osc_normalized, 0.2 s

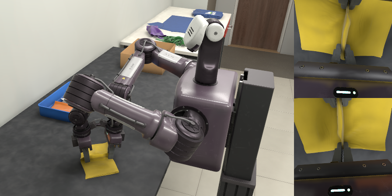R 396 -20 15, 8 6 -99, 58 -82 0, 3. L 476 35 16, -9 -6 -99, -58 81 0, 11. Base. Camera -38 994 845, 25 -86 -45, -95 -30 6

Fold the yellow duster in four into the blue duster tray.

[-0.001, 0.001, 0.046, 0.000, 0.000, 0.000, 1.00, -0.001, -0.004, 0.046, 0.000, 0.000, 0.000, 0.87, 0.000, 0.000, 0.000]
